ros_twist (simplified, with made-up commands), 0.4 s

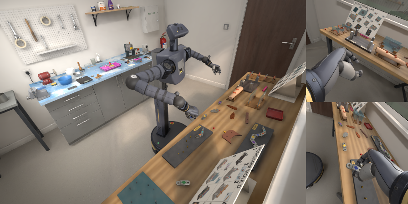R 356 -386 122, -12 15 -98, 77 64 1, 6, tips 15 33 124, 15 64 125, 6 45 63, -10 42 56, -22 41 51. L 358 459 101, 39 -69 -61, -86 -50 1, 15, tips 15 -26 124, 15 -68 126, 7 -43 74, -10 -40 66, -21 -39 60. Base. Camera 601 -1178 824, -47 68 -56, 85 52 -9

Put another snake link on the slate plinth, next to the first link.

right_twist: {linear: {x: -0.019, y: -0.045, z: -0.035}, angular: {x: -0.11, y: -0.14, z: 1.06}}
right_gripper: {position: 0.000}
right_thumb: {thumb_x: 0.000, thumb_y: 0.000, thumb_z: 0.000}
right_index: {index_x: 0.000, index_y: 0.000, index_z: 0.000}
right_middle: {middle_x: 0.000, middle_y: 0.000, middle_z: 0.000}
right_ring: {ring_x: 0.000, ring_y: 0.000, ring_z: 0.000}
right_little: {little_x: 0.000, little_y: 0.000, little_z: 0.000}
left_twist: {linear: {x: 0.000, y: 0.000, z: 0.000}, angular: {x: 0.00, y: 0.00, z: 0.00}}
left_gripper: {position: 0.015}
left_thumb: {thumb_x: 0.000, thumb_y: 0.000, thumb_z: 0.000}
left_index: {index_x: 0.000, index_y: 0.000, index_z: 0.000}
left_middle: {middle_x: 0.000, middle_y: 0.000, middle_z: 0.000}
left_ring: {ring_x: 0.000, ring_y: 0.000, ring_z: 0.000}
left_little: {little_x: 0.000, little_y: 0.000, little_z: 0.000}
cmd_vel: {linear: {x: 0.000, y: 0.000}, angular: {z: 0.000}}
